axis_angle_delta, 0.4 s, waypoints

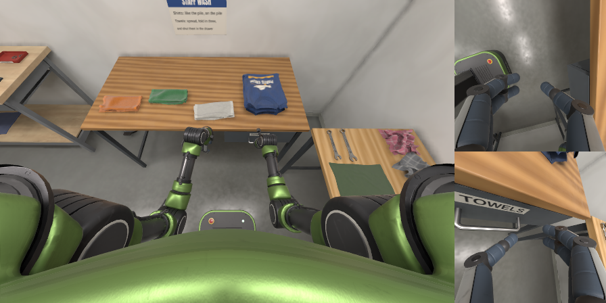R 616 -264 814, 57 -51 -64, 0 -79 62, 40, tips 0 -29 146, 12 28 147, -12 28 147. L 519 108 902, 5 0 -100, 92 -39 5, 34, tips 0 26 146, 12 -25 147, -12 -25 146. Base. Head 0 63. Camera 96 0 1663, 45 0 -89, 0 -100 0

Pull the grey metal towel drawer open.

right position: 1.4 0.3 -2.8; rotation: -0.50 0.05 0.86 27.8; gripper: 4.1; thumb: 0.0 -0.1 0.0; index: 0.0 0.1 0.0; middle: 0.0 0.0 0.0
left position: 0.0 0.0 0.0; gripper: 3.4; thumb: 0.0 0.0 0.0; index: 0.0 0.0 0.0; middle: 0.0 0.0 0.0
base: 0.0 0.0 0.0
